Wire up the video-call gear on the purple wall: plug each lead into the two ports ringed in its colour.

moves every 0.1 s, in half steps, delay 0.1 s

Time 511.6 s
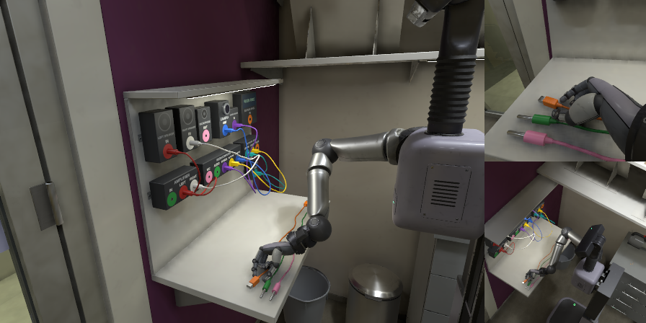C517 R505631414453565440422500562007t513526604i513554605m505537562r492534555e566567486

R494498503t500498501i500501501m500500502r500500501
R496508502t500499500i500501500m500500501
R502510496t500499499i500500499
R507508493t499495500i499505500
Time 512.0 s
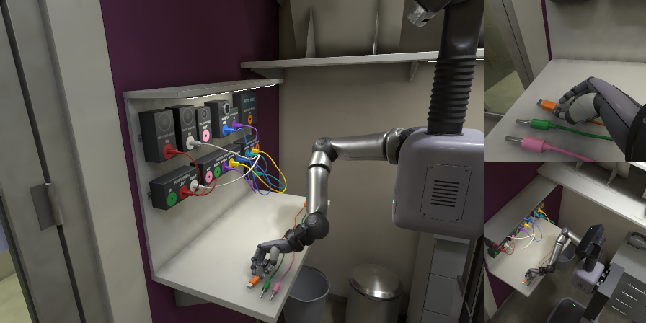C517 R504630415453565440422500562003t513528604i514551605m505537562r492534555e567566487

Rt499490501i499509501m500500501
R504500494
R499500492
R491500485
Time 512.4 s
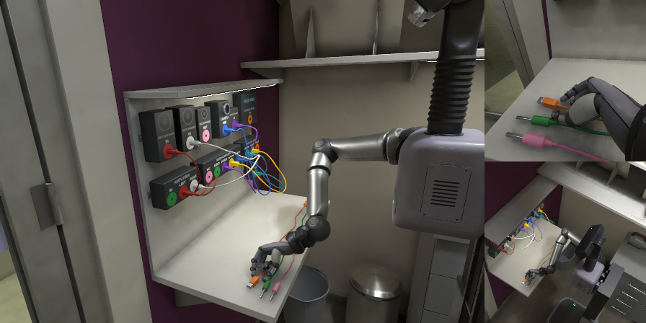C517 R505631414453565440422500562013t512521604i513558605m505537562r492534555e566567486

R488500481
R486500479
R489502483
R493504491
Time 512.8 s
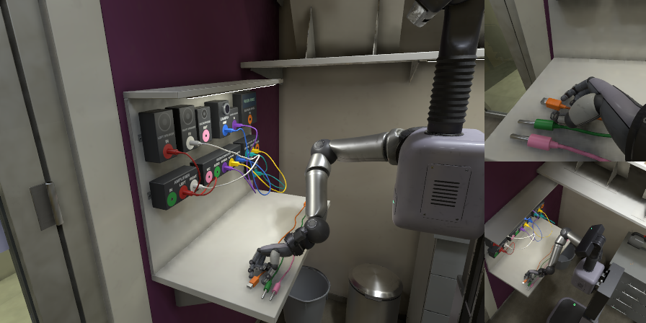C517 R503631412453565440422500562016t512519604i513559605m505537563r492534555e565568484

Rt500499500
hold
hold
Rt499504500i500497500
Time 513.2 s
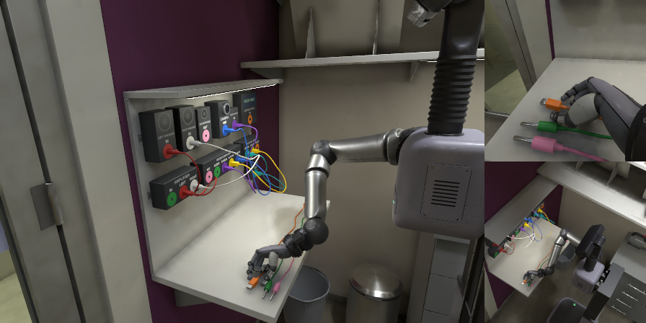C517 R503631411453565440422500562016t513519604i513559605m505537563r492534555e564568483

Ri500496500
Rt499505500
Rt499505500i500496500
Ri500496500
